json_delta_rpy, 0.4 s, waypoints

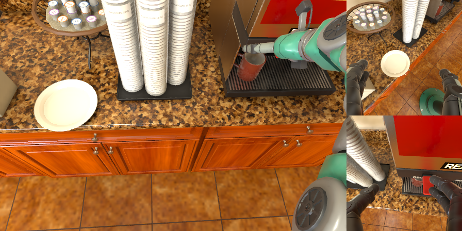R 848 -117 329, 59 42 -69, 59 -81 0, 93, tips 0 -55 146, 12 54 147, -12 54 147. L 417 446 376, 65 -23 -72, -35 -94 -1, 126, tips 0 75 145, 12 -74 147, -12 -74 147. Camera 345 -68 731, 46 18 -87, 42 -91 4

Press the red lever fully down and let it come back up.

{"right": {"position": {"x": 10.1, "y": 4.1, "z": -0.2}, "rotation": {"roll": 0.3, "pitch": -0.4, "yaw": -0.2}, "grip": 0.74, "thumb": {"thumb_x": 0.0, "thumb_y": -0.3, "thumb_z": -0.1}, "index": {"index_x": 0.0, "index_y": -0.2, "index_z": -0.2}, "middle": {"middle_x": 0.0, "middle_y": -0.1, "middle_z": -0.1}}}
